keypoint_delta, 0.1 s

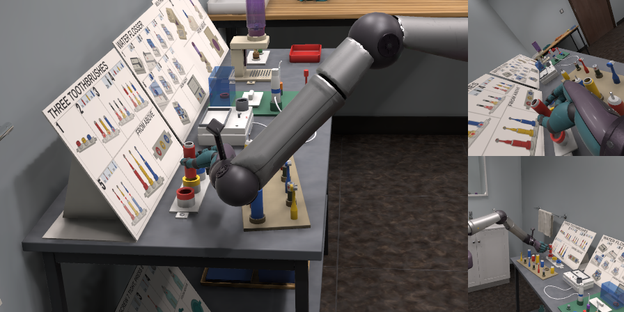R -116 616 1414, -77 27 58, 60 -2 80, 9, tips 16 30 124, 15 63 125, 7 45 63, -10 42 56, -22 42 51. Base. Camera 718, -2 40 92, 100 5 0

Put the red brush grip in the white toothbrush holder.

R496504496506502508495502493t501513496i502487496m500500500r500500500l500500500 B500500500
